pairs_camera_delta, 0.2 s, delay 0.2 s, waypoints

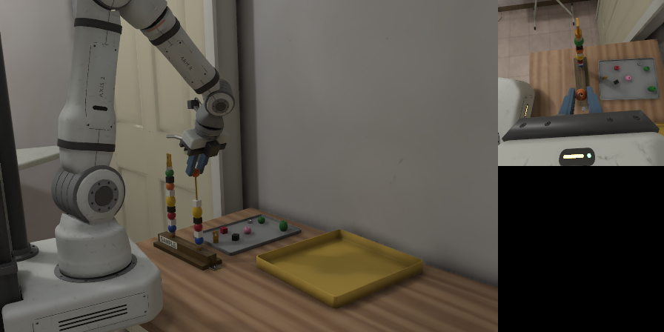R -139 9 1455, -30 76 58, 76 -18 63, 22. Base. Camera 614, -3 -97 -24

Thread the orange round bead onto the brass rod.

position x=+1 y=+38 z=+10 rotation rx=-0.4 ry=+0.7 rz=+0.3 grip=-3
